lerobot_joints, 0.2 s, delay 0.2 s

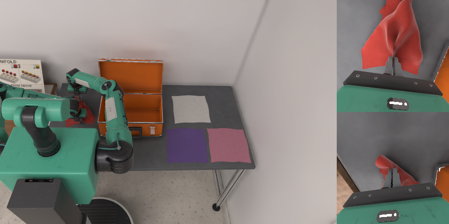R joints 88 -9 -116 45 -73 71 -128, 704 95 64, 1 0 -100, -1 -100 0, 2. L joints 87 25 -116 105 60 -67 99, 565 81 20, 30 4 -95, 13 -99 0, 4. Torso joints 709. Base. Camera -436 -363 1329, 64 -8 -77, -3 -100 8
{"right_j1.pos": 88.4, "right_j2.pos": -9.0, "right_j3.pos": -115.5, "right_j4.pos": 44.7, "right_j5.pos": -72.9, "right_j6.pos": 70.8, "right_j7.pos": -128.1, "right_grip.pos": 2, "left_j1.pos": 87.1, "left_j2.pos": 24.8, "left_j3.pos": -115.5, "left_j4.pos": 105.3, "left_j5.pos": 60.3, "left_j6.pos": -66.7, "left_j7.pos": 98.6, "left_grip.pos": 4, "t1.pos": 708.5, "forward.pos": 0.0, "left.pos": 0.0, "turn_left.pos": 0.0}

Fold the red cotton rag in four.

{"right_j1.pos": 90.3, "right_j2.pos": -8.4, "right_j3.pos": -114.8, "right_j4.pos": 46.2, "right_j5.pos": -72.3, "right_j6.pos": 72.1, "right_j7.pos": -127.5, "right_grip.pos": 0, "left_j1.pos": 91.3, "left_j2.pos": 26.1, "left_j3.pos": -114.8, "left_j4.pos": 108.9, "left_j5.pos": 64.9, "left_j6.pos": -67.6, "left_j7.pos": 97.6, "left_grip.pos": 6, "t1.pos": 705.6, "forward.pos": 0.0, "left.pos": 0.0, "turn_left.pos": 0.0}
